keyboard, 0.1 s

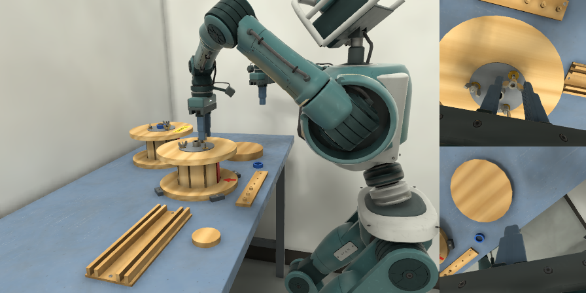R 170 205 1355, 0 100 0, 73 0 68, 0. L -58 244 984, -1 100 1, -34 0 -94, 31. Base. Camera 424, -1 28 96, 100 5 0

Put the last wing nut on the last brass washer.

L> a1 f3 s1 x31
